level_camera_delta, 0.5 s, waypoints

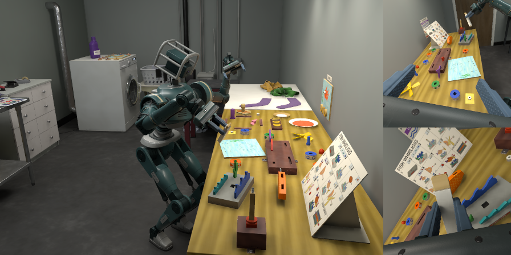R 121 446 1292, 76 55 -35, -63 47 -63, 23. L 270 368 2143, 11 27 -96, -90 44 2, 110. Base. Camera 709, -1 32 95, 100 3 0

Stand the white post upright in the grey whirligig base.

R510506480462487484477 L500500500 B500500500
